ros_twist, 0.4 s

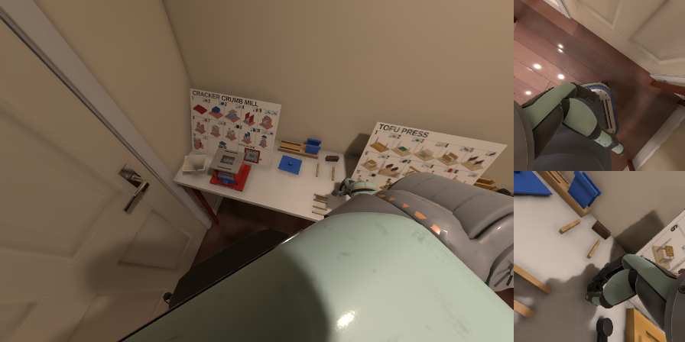R 165 -527 870, 0 0 -100, 64 -77 0, 18, tips 13 23 104, 17 53 105, 3 54 105. L 159 204 618, 53 -68 -51, 27 -43 86, 81, tips 13 10 103, 18 -89 104, 3 -90 105. Base. Head -29 57. Camera 51 -35 1562, 48 -26 -84, -48 -88 0

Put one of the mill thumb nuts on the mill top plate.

right_twist: {linear: {x: 0.065, y: 0.073, z: 0.062}, angular: {x: 0.00, y: 0.01, z: 0.52}}
right_gripper: {position: 0.003}
right_thumb: {thumb_x: 0.000, thumb_y: 0.000, thumb_z: 0.000}
right_index: {index_x: 0.000, index_y: 0.000, index_z: 0.000}
right_middle: {middle_x: 0.000, middle_y: 0.000, middle_z: 0.000}
left_twist: {linear: {x: 0.000, y: 0.000, z: 0.000}, angular: {x: 0.00, y: 0.00, z: 0.00}}
left_gripper: {position: 0.081}
left_thumb: {thumb_x: 0.000, thumb_y: 0.000, thumb_z: 0.000}
left_index: {index_x: 0.000, index_y: 0.000, index_z: 0.000}
left_middle: {middle_x: 0.000, middle_y: 0.000, middle_z: 0.000}
cmd_vel: {linear: {x: 0.000, y: 0.000}, angular: {z: 0.000}}
head: {pan: 0.00, tilt: 0.00}
